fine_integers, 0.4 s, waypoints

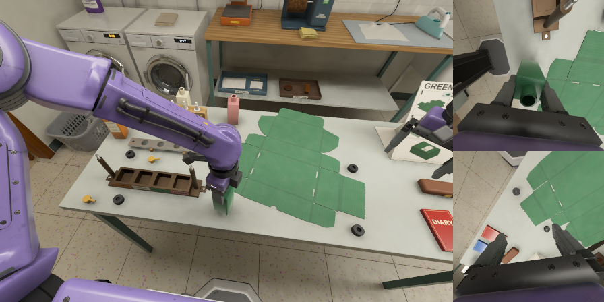R 466 -400 266, 0 0 -100, 64 77 0, 94. L 388 54 130, 0 0 -100, 95 -31 0, 50. Base. Camera 126 10 650, 62 8 -78, 13 -99 0
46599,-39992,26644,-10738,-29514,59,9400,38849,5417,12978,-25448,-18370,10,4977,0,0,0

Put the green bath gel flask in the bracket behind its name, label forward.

46532,-39974,26683,-10741,-29521,59,9400,39439,7716,22720,-17034,-26390,-13,3988,0,0,0
